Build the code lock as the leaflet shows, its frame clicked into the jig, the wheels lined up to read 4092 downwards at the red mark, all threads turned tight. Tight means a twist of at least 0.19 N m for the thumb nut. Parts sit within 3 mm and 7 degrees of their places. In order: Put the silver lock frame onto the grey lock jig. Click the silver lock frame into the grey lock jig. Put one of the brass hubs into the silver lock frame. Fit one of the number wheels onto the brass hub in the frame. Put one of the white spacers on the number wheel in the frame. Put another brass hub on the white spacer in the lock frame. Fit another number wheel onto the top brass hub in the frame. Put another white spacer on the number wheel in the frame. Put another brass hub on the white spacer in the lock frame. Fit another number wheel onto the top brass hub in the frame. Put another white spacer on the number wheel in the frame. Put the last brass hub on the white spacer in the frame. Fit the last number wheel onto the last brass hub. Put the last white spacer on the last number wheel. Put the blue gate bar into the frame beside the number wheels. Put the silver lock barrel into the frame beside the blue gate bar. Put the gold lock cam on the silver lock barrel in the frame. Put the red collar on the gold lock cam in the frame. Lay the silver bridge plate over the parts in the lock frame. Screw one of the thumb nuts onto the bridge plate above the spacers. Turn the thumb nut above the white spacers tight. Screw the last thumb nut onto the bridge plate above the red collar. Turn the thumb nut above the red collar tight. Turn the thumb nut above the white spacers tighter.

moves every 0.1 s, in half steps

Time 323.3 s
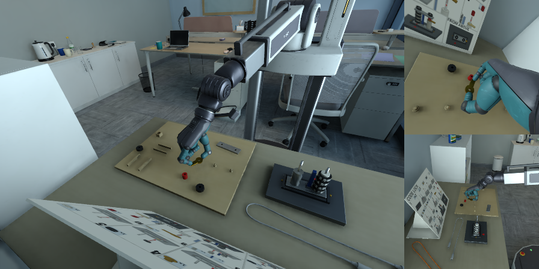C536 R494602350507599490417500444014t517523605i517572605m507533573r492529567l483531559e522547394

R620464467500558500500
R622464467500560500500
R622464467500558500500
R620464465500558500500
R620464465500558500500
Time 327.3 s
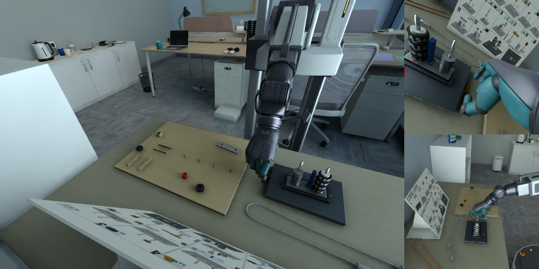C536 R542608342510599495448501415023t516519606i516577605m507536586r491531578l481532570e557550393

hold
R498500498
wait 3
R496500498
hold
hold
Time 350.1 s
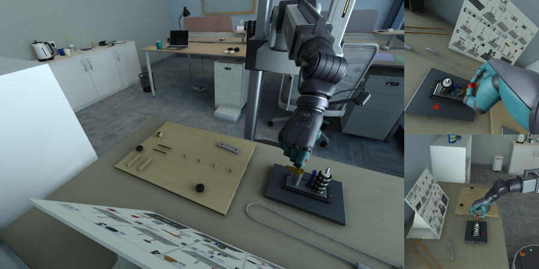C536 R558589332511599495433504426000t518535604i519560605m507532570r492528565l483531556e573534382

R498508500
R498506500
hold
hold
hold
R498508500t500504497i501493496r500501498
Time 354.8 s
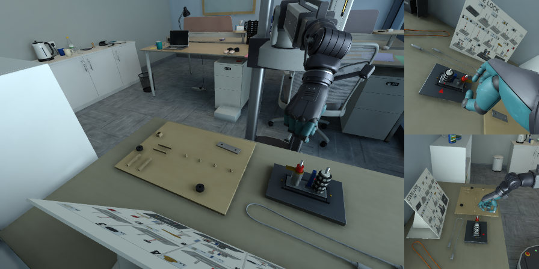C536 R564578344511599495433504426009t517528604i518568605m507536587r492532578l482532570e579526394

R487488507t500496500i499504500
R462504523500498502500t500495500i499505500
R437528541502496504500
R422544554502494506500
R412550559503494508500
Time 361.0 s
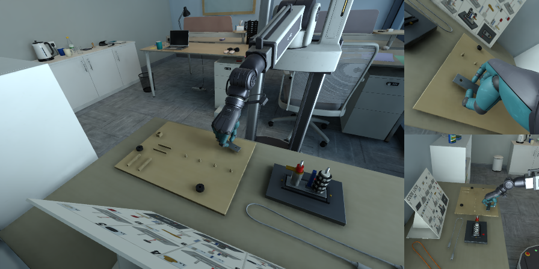C536 R518607376501600501441501419003t518530604i518564604m507533570r492529564l483531557e544549420

R500484498
R500480498
R502482498
R504484496500498500500
R505484492
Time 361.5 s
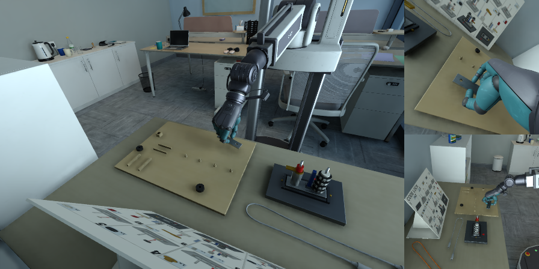C536 R518602375500600501442501419003t518530604i518564604m507533570r492529564l483531557e545545419

R509482487
R517478483498498498500
R535472463496496496500
R554468442496494494500
R571466426495494492500
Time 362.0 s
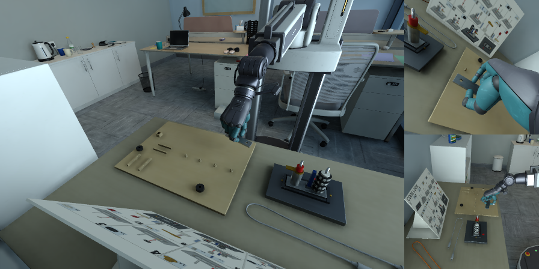C536 R526596367503600499444500417003t518530604i518564604m507533570r492529564l483531557e550540414

R580462416493492492500
R584462413493492492500
R584462413493492490500
R584462413493492490500
R582464415493492490500
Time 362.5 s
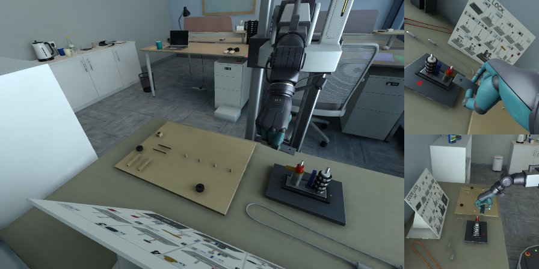C536 R547586346509599495450500414003t518530604i518564604m507533570r492529564l483531557e564532396

R572470424493492492500
R558480439493494492500
R537496461496496494500
R518512479
R505524490498498498500
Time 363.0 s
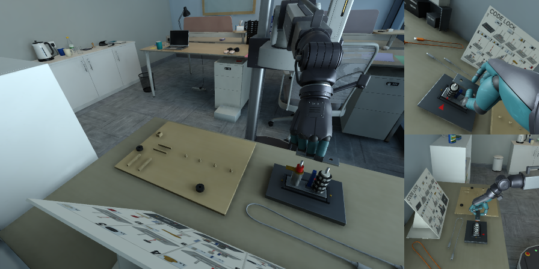C536 R563581330514599491454499411003t518530604i518564604m507533570r492529564l483531557e572530384

R502526496
R498516500
R498506500
hold
hold
R496502500
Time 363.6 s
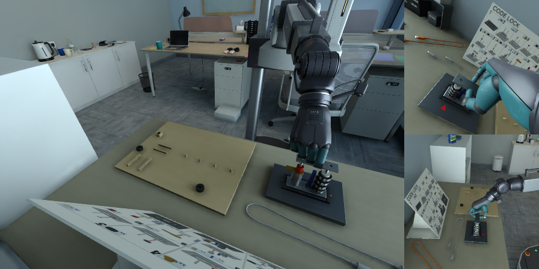C536 R564586329515598490455498411003t518530604i518564604m507533570r492529564l483531557e572534384

R496506500502500502500
R496506500
R496506500
R498506500
R498506500
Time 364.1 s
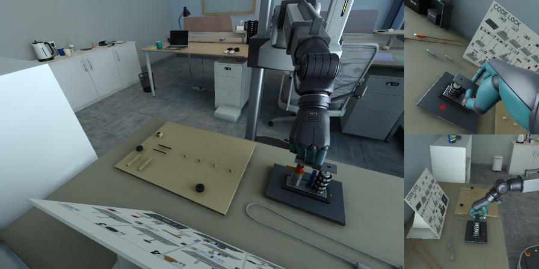C536 R564587329514599491455499411003t518530604i518564604m507533570r492529564l483531557e572535384

hold
hold
hold
R498506498
R498512498
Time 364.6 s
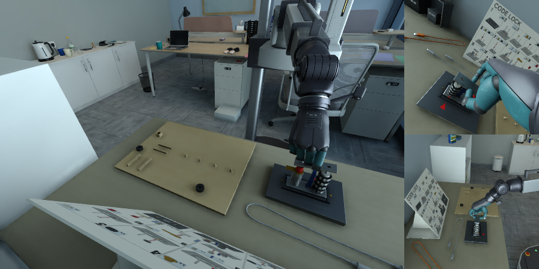C536 R564588329514599491455499411003t518530604i518564604m507533570r492529564l483531557e572535384

R498514498
R498514498
R498516498
R498512498t499504498i501493497
hold
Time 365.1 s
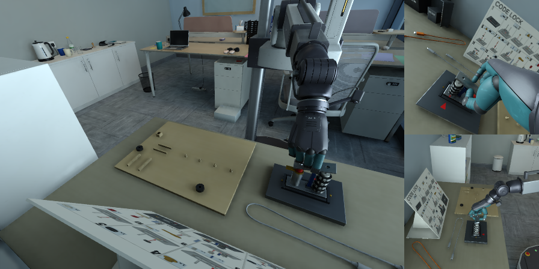C536 R564590329514599491455498411002t518531603i518564603m507533570r492529564l483531557e572537384

R498508498
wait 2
R496506496
R496504494
R498504494
R500504496
R500504498
R500504500500504500500
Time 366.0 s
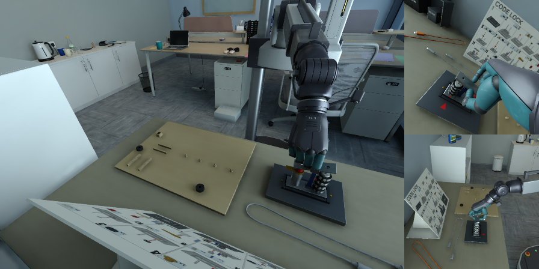C536 R564590329514599491455498411003t518530603i518563604m507533570r492529564l483531557e572537384

R498504500500500500500
R496506500502496500500
R494506498
R494506496502504500500
R496506494
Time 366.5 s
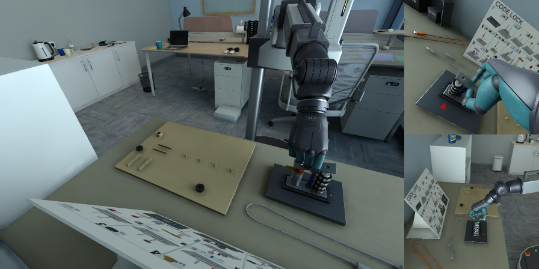C536 R564590329514599491454498411002t518530603i519563603m507533570r492529564l483531557e572537383

R498506494500500500500
R498506496
R498508498
hold
R498510498
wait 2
R500506498
R500504498
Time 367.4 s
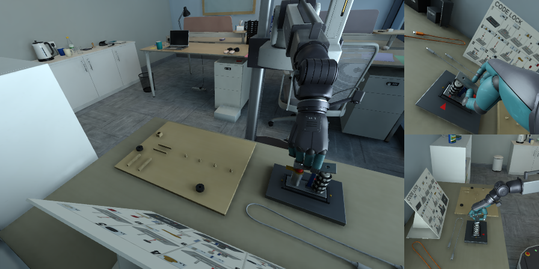C536 R564590329513599491454498411003t518530603i518563603m507533570r492529564l483531557e572537384

R498504500502498498500
R496504500
R494504498500502500500
R494504498500504500500
R496504496502500500500
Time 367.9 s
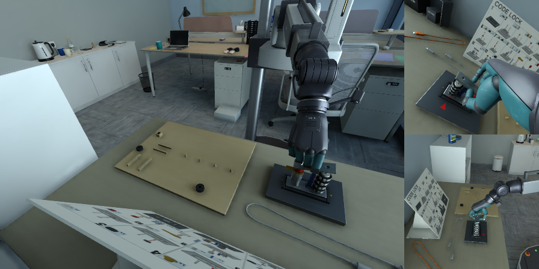C536 R564590329514599491454498411002t518531603i519563604m507533570r492529564l483531557e572537384

R496504494502496500500
R498504494500498500500
R500506496500504500500
R502506498
hold
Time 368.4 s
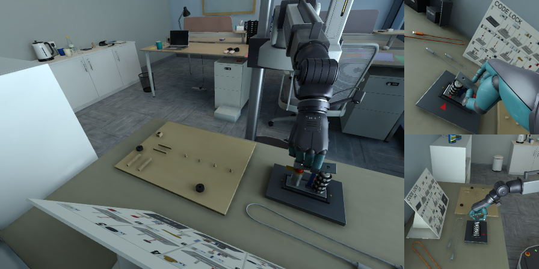C536 R564590329513599491454498411003t517530603i518563604m507533570r492529564l483531557e572537383

R498506498502498500500t499504500i501493497
hold
R498508498
R498510498
hold
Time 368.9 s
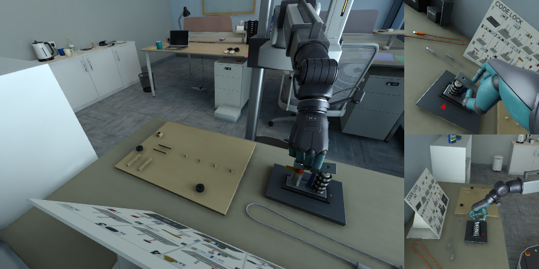C536 R564590329513599491454498411003t517530604i518563603m507533570r492529564l483531557e572537383

hold
R496506498
R494504498
R494504496500498498500
R496504494
R498504494500502500500
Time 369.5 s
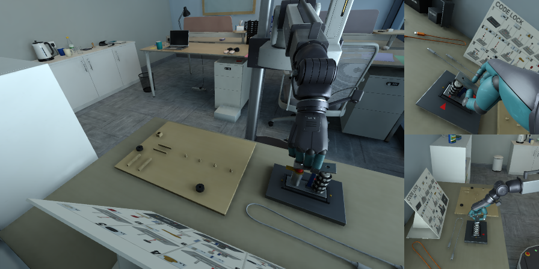C536 R564590329514599491455498411003t517530604i518563604m507533570r492529564l483531557e571537383

R502504494500506500500
R502504496502500500500
R502504500502494500500
R500506500500498500500
R496506502500504500500
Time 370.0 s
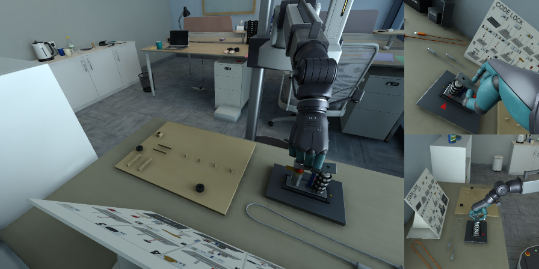C536 R564590329514599491455498411003t517530604i518563604m507533570r492529564l483531557e572537384

R494506500
R494506498502500500500
R496506498
R498508496
hold
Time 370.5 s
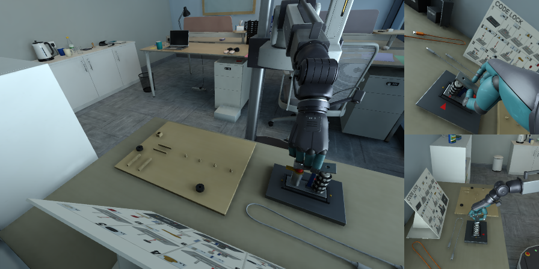C536 R564590329514599491454498411003t517530604i518563604m507533570r492529564l483531557e572537383

R498510498
hold
hold
R498506496
R498504494
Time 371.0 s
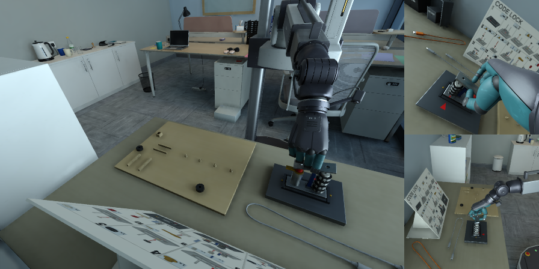C536 R564590329514599491454498411003t517530604i518563603m507533570r492529564l483531557e572537383

R500504496500498500500
R500504498
R500504500500502500500
R498504502502504500500
R494504502502500498500
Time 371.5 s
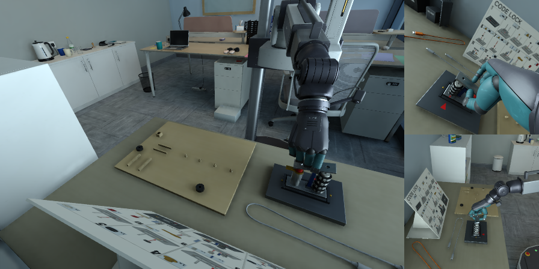C536 R564589329514599491454498411003t517531604i518563604m507533570r492529564l483531557e572537384

R492504501500494500500
R492506497500498500500
R494506494500504500500
R496506494
R500506494502500500500
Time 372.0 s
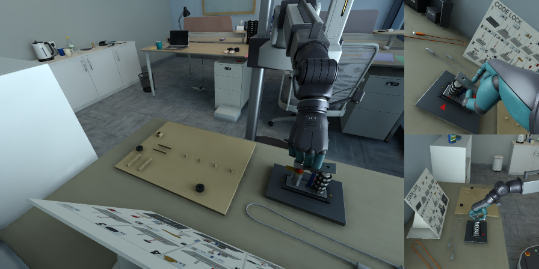C536 R564590329513599491454498411003t517530605i518563604m507533570r492529564l483531557e572537383

R498506496
R498506498
R498508498
R498510498
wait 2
R498506500
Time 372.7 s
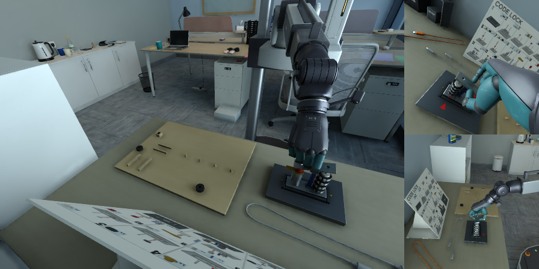C536 R564590329513599491455498411003t517530604i518563603m507533570r492529564l483531557e572537383

R500504502
R496504502
R494504500500498498500
R492504499500502500500
R492504497
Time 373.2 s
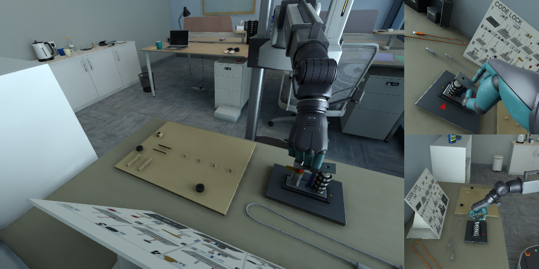C536 R563590329513599491454498411003t518530605i518563604m507533570r492529564l483531557e572537384

R496504494502500500500
R499504492500496498500
R502506494500498498500
R502506498500504500500t500505497i501495498
R502506500
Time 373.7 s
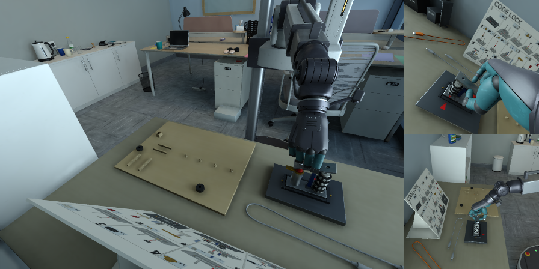C536 R564589329514599491454498411003t517530604i518563604m507533570r492529564l483531557e572537383

R500506502502500500500
R498506500502498500500
R496508496
hold
R496510496
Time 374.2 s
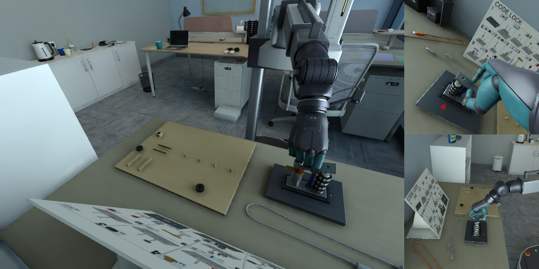C536 R564590329513599491454498411002t518531604i519563603m507533570r492529564l483531557e572537384

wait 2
R498504498
R498500500500500502500
R498498498502500506500
R498496498507500510500
R498494498507500513500
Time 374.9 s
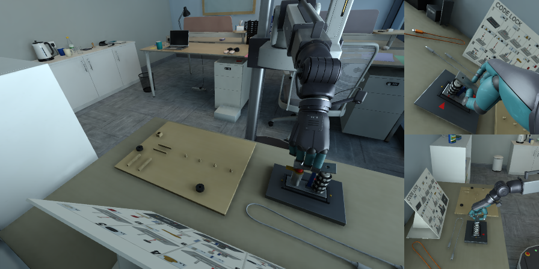C536 R563589329509599493455498411002t518531604i518563604m507533570r492529564l483531557e573536383

R498494498507500515500
R498494498509500515500
R498494498509500515500t500507497i501496499
R498494500505500510500t500508497i500497500
Rt500508496i500497500
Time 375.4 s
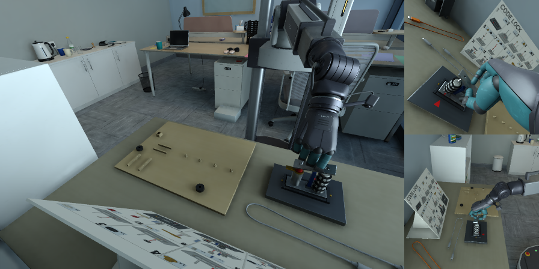C536 R563588329496600499455497411000t519532606i520556601m507533570r492529564l483531557e578535380

R498496500t499509495i500497499
Rt499509495i500497499
Rt499509495
Rt499509495i500497500
hold
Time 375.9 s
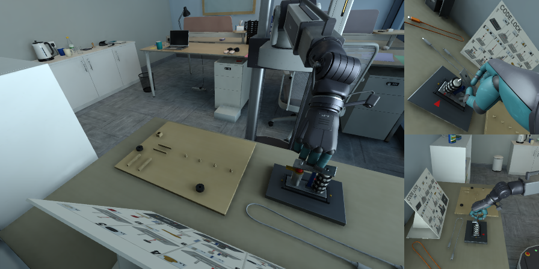C536 R563588329496600499455497411000t519535606i520553601m507533570r492529564l483531557e579535380

R498498500500494500500t499509494
R498498502500488500500t499510494i500497499
R498498504502484500500
R498498502502482500500
R498498502500484500500
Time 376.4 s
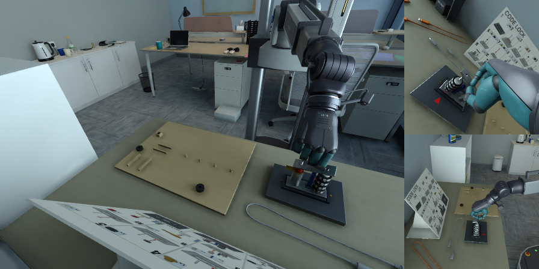C536 R563588330496600499465498406000t520537607i520551600m507533570r492529564l483531557e576534382

R498498502500488498500
hold
R496498500500498500500t499509494i500498500
hold
hold
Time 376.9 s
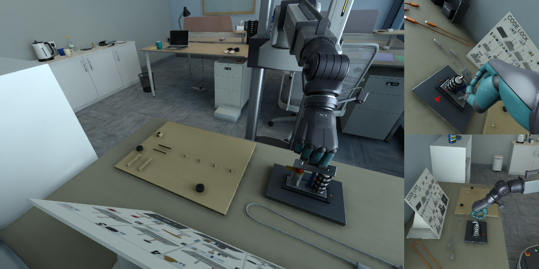C536 R563588330496600499470498405000t520538607i521550599m507533570r492529564l483531557e575535382

hold
R498488500
R498476500500502500500
R496470498500512498500t498510493i500497499
R496468498502522496500t498506496i500502502m500500501r500501499l501500501
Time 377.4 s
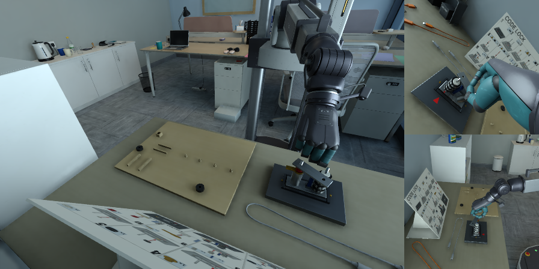C536 R563584330497600499467498406000t519540606i520550600m507533570r492529564l483531557e576531382

R498482496502526496500t499508495i500499500m500500503r500501501l501500503
R498490496500518498500m500500504r500501502l501500504
Rt500507495m500500504l501500504
Rt500506496m500500503r499500502l501500504
hold
Rt500504497i500500501m500501503r500500502l501501504
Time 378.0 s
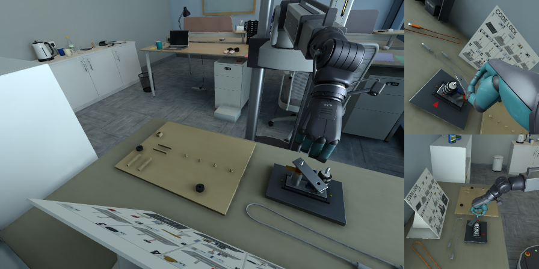C536 R563582329498600499455499411000t518541606i520551601m507533575r492529569l483530561e578529380

Rt500503497m500501505r500500503l500501504
Ri500501500
Rt500500501i499505506m499502507
Rt500489509i498519516m498507519r500501501l501500502
Rt498468516i499537519m497530537r500501503l500501502
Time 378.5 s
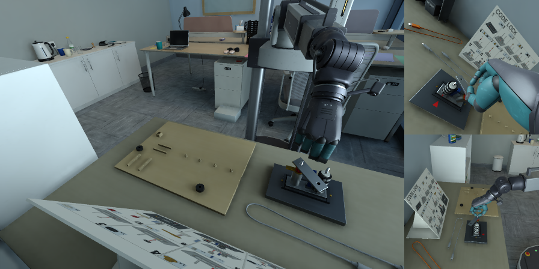C536 R563582329498600500455499411000t518536611i519562612m506537591r492530573l483531565e578529380

Rt499454515i501543512m498558539l500501502
Ri503534503m500563525r499501503l500501502
Ri505516499m502545508r499501503l500501502
Rt500489499i504505499m502522499l500501502
Rt498495499i503503499r500500502l500501502
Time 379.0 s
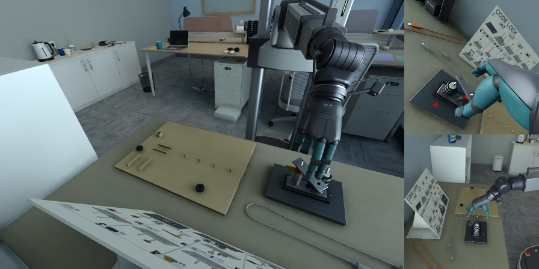C536 R563582329498600500455499411093t516492623i523601620m506604623r491531577l482533568e578529380

Rt498498499i501502500m500500499l500500503
R498500498502504500500t499504500i500498501m500494500l500500503
R496500498504508500500t500508500i500493502m500491500
R496500496504508500500t500510500i500490503m500489500
R498500496504508502500t500511499i500490502m500489500
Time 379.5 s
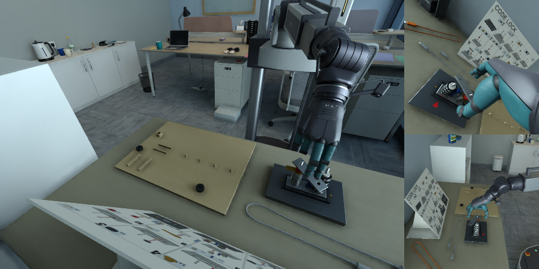C536 R563582329498600502451501413084t515498622i524597621m506596623r491531578l482532570e578529379

R498500496504510502500t500510500i500492502m500489500
R496500496504510502500t500511500i500492501m500489500
R496500498506510502500t500510500i500491500m500488500
R498500498506510500500i500489500m500488500
R498500496504510500500t500506500i500489500m500489500
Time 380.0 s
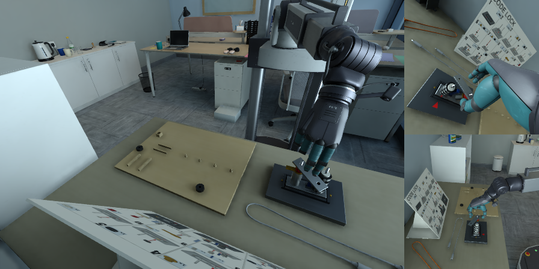C536 R563582328497600507442504419050t515514622i524581623m506577623r491531578l482532570e580528375

R496502496504508502500t500505500i500494500m500495500
R496502496506508502500t500506500i500495500m500496500
R496500496506510502500t500507500i500495500
R496500498504510500500t500498500i500499500
R498500498504508500500t500502499i500496500m500496499r500499497l501499499
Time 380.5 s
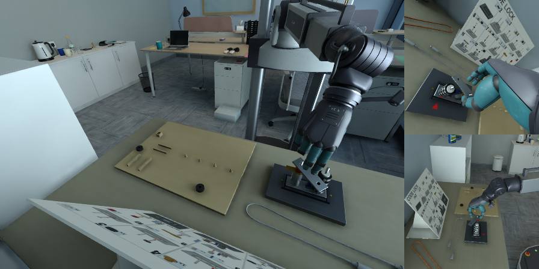C536 R562582328497599511435507424038t515519622i524573623m506571623r491531578l482532570e582528371

R498500496506508502500t500501500i500499500m501500500r500500499l500500501
R496500496506510502500t500501500i500501500l500500501
R496500496504510500500t500505500i500498500m500499500r500500499l500500501
R496500496504510500500t500501500i500499500m500501500r500501500l500500501
R496500496504510502500t500501500i500499500r500501500
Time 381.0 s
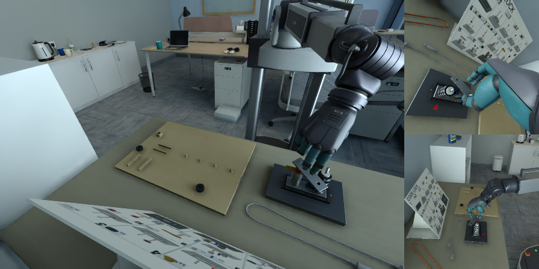C536 R562582327498599516429510430033t515523622i524571623m506570623r491531578l482532570e583527366

R496500496506508502500t500501500r500500501
R496500496506508502500r500499500
R496500498504510502500
R496500498504510500500r500500499
R496500496506508500500
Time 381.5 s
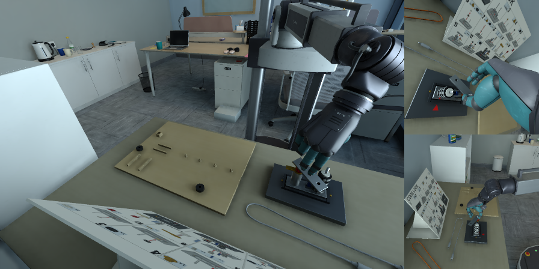C536 R561582326498598520423512437033t516523622i524572623m506572623r491531579l482532571e584527361

R496502496506508502500
R498502496504510502500
R498500496504510500500
R496500496504510500500
R496500498506510502500
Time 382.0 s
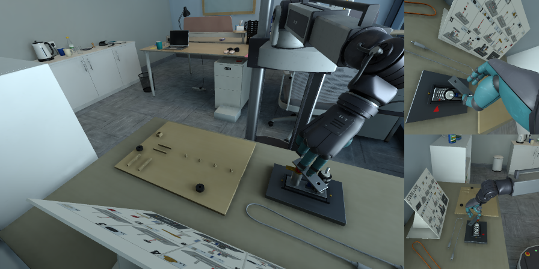C536 R561582325500597525417514446033t516523622i524572623m506572623r491532578l482532571e584527356

R498500498506508502500
R496500496504508502500
R496500496504510500500
R496500498506510500500
R496500496506510502500
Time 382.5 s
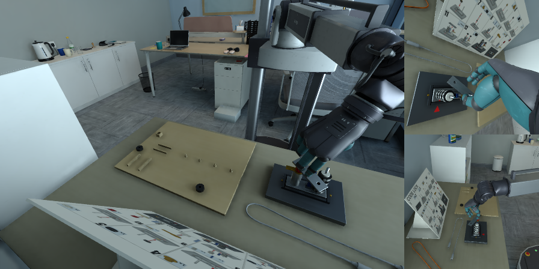C536 R560582325501595530412515454033t516523622i524572623m506572623r491532578l482532571e584527351

R496500496504508502500
R496500498504508500500
R496500498504510500500
R496500496504508502500
R496500498504504500500
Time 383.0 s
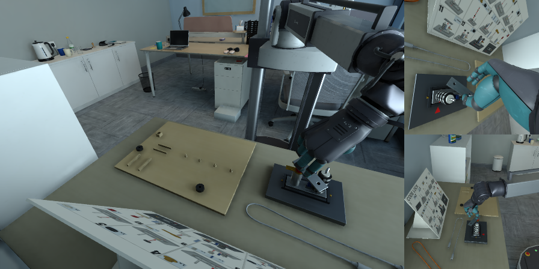C536 R560582324503594533409516461033t516523622i524572623m506572623r491532578l482532571e584527347

R496500500502502500500
hold
R498500500
R498502500
R500508504498498504500
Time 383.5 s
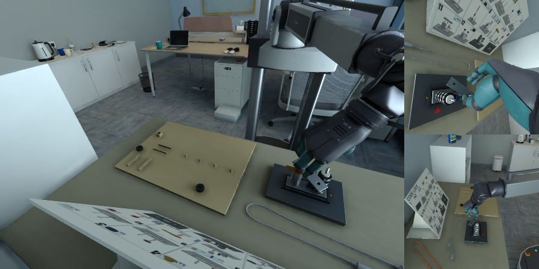C536 R560583324503594534409516462033t516523622i524572623m506572623r491532578l482532571e584528346

R501516510497498508500
R499520512497498508500
R499520510498498506500
R499518508
R498516506
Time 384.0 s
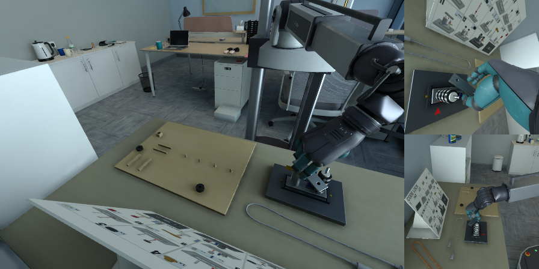C536 R560588327497595532409510461033t516523622i524572623m506572623r491532578l482532571e587533350

R498510502
hold
R498500500t499501500i500499500m500499500
Rt499504500i500495500m500496500
hold
Rt500504500i500495500m500496500
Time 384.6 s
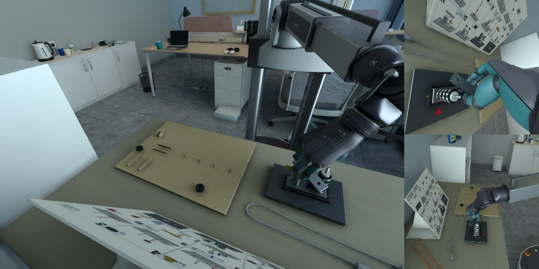C536 R560589327497595532409510461026t515527622i524568623m506568623r491532578l482532571e587534350

Rt500504500i500495500m500496500
Rt500504500i500495500m500495500
Rt500501500i500499500m500499500
Rt501506498i499498499m500498499r500499498l501500499
Rt502511497i499496499m499496498r500499496l502499497
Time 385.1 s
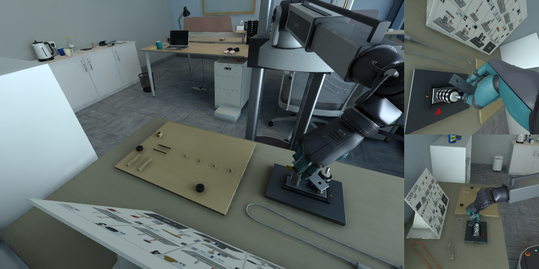C536 R560589327497595532409510461023t515528622i524566623m507567623r491531578l482532570e587534350

Rt502512496i499494499m499494498l502499496
Rr500499496l502499496
Rt501512497i499492499m500493498r500499496l502499496
Rt501511497r500499496l501499496
Rr500499496l501499496
